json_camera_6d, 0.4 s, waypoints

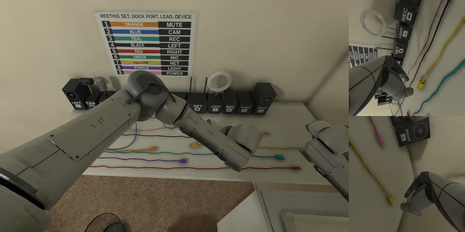R 622 107 669, 64 54 55, 2 -73 68, 7, tips 16 34 134, 17 67 136, 7 47 80, -11 43 71. L 112 101 686, -64 50 58, -4 73 -68, 10, tips 15 -32 134, 16 -69 135, 7 -47 80, -11 -43 71. Base. Head 0 47. Camera 632, 0 -68 -73
{"right": {"position": [0.622, 0.107, 0.669], "rotation": [-0.771, 0.421, 0.478, 0.024, -0.731, 0.682], "gripper": 0.007, "thumb": [0.016, 0.034, 0.134], "index": [0.017, 0.067, 0.136], "middle": [0.007, 0.047, 0.080], "ring": [-0.011, 0.043, 0.071]}, "left": {"position": [0.112, 0.101, 0.686], "rotation": [0.763, 0.465, 0.448, -0.044, 0.730, -0.682], "gripper": 0.010, "thumb": [0.015, -0.032, 0.134], "index": [0.016, -0.069, 0.135], "middle": [0.007, -0.047, 0.080], "ring": [-0.011, -0.043, 0.071]}, "base": [0.000, 0.000, 0.000], "head": [-0.001, 0.819]}

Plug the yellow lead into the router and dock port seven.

{"right": {"position": [0.624, 0.124, 0.686], "rotation": [-0.766, 0.422, 0.484, 0.028, -0.731, 0.682], "gripper": 0.007, "thumb": [0.016, 0.034, 0.134], "index": [0.017, 0.067, 0.136], "middle": [0.007, 0.047, 0.080], "ring": [-0.011, 0.044, 0.071]}, "left": {"position": [0.113, 0.111, 0.696], "rotation": [0.765, 0.465, 0.446, -0.049, 0.732, -0.679], "gripper": 0.010, "thumb": [0.015, -0.032, 0.134], "index": [0.016, -0.068, 0.135], "middle": [0.007, -0.048, 0.080], "ring": [-0.011, -0.043, 0.071]}, "base": [0.000, 0.000, 0.000], "head": [-0.002, 0.819]}
